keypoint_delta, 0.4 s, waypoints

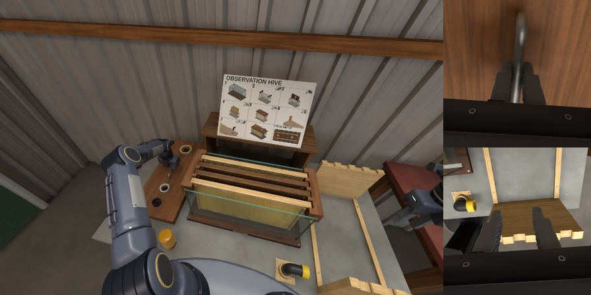R 527 488 192, 0 100 0, 97 0 -24, 36. L -294 815 643, 3 99 14, 97 0 -24, 12. Base. Camera 890, 0 71 71, 100 0 0

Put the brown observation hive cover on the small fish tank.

R500501500499499500499499500 L500478500488501503511501498 B500500500
